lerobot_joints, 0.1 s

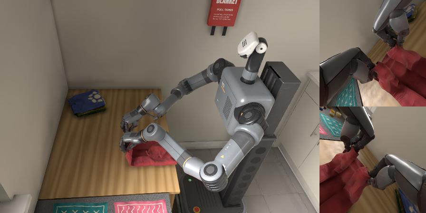R joints 29 32 -45 106 11 -62 38, 617 -54 138, 23 0 -97, 90 37 22, 0, tips 17 35 124, 24 51 125, 6 52 126, -13 47 121. L joints 53 53 -74 108 18 -51 67, 620 65 138, 23 0 -97, -91 37 -21, 0, tips 15 -36 123, 24 -51 125, 6 -51 126, -13 -48 121. Torso joints 638. Base. Camera 617 921 1156, -13 -75 -65, -99 11 8
{"right_j1.pos": 29.2, "right_j2.pos": 32.4, "right_j3.pos": -45.0, "right_j4.pos": 106.2, "right_j5.pos": 11.4, "right_j6.pos": -61.8, "right_j7.pos": 38.0, "right_grip.pos": 0, "right_thumb_x.pos": 16.7, "right_thumb_y.pos": 34.5, "right_thumb_z.pos": 123.7, "right_index_x.pos": 23.8, "right_index_y.pos": 50.7, "right_index_z.pos": 125.0, "right_middle_x.pos": 5.6, "right_middle_y.pos": 51.9, "right_middle_z.pos": 125.6, "right_ring_x.pos": -12.6, "right_ring_y.pos": 47.4, "right_ring_z.pos": 121.0, "left_j1.pos": 53.1, "left_j2.pos": 53.3, "left_j3.pos": -74.3, "left_j4.pos": 108.4, "left_j5.pos": 18.0, "left_j6.pos": -51.0, "left_j7.pos": 67.1, "left_grip.pos": 0, "left_thumb_x.pos": 15.4, "left_thumb_y.pos": -36.2, "left_thumb_z.pos": 123.0, "left_index_x.pos": 23.8, "left_index_y.pos": -51.0, "left_index_z.pos": 125.1, "left_middle_x.pos": 5.6, "left_middle_y.pos": -51.1, "left_middle_z.pos": 125.6, "left_ring_x.pos": -12.6, "left_ring_y.pos": -47.8, "left_ring_z.pos": 121.1, "t1.pos": 637.9, "forward.pos": 0.0, "left.pos": 0.0, "turn_left.pos": 0.0}

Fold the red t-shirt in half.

{"right_j1.pos": 29.0, "right_j2.pos": 32.6, "right_j3.pos": -44.9, "right_j4.pos": 106.9, "right_j5.pos": 11.1, "right_j6.pos": -62.1, "right_j7.pos": 38.1, "right_grip.pos": 0, "right_thumb_x.pos": 21.5, "right_thumb_y.pos": 69.6, "right_thumb_z.pos": 106.8, "right_index_x.pos": 21.7, "right_index_y.pos": 28.0, "right_index_z.pos": 113.8, "right_middle_x.pos": 5.6, "right_middle_y.pos": 39.9, "right_middle_z.pos": 119.1, "right_ring_x.pos": -13.1, "right_ring_y.pos": 47.9, "right_ring_z.pos": 121.0, "left_j1.pos": 52.9, "left_j2.pos": 53.7, "left_j3.pos": -74.2, "left_j4.pos": 109.1, "left_j5.pos": 17.7, "left_j6.pos": -51.3, "left_j7.pos": 67.3, "left_grip.pos": 0, "left_thumb_x.pos": 21.1, "left_thumb_y.pos": -69.4, "left_thumb_z.pos": 107.2, "left_index_x.pos": 21.8, "left_index_y.pos": -28.8, "left_index_z.pos": 114.0, "left_middle_x.pos": 5.6, "left_middle_y.pos": -39.8, "left_middle_z.pos": 119.2, "left_ring_x.pos": -12.3, "left_ring_y.pos": -47.8, "left_ring_z.pos": 121.1, "t1.pos": 637.9, "forward.pos": -5.5, "left.pos": 0.0, "turn_left.pos": 0.0}
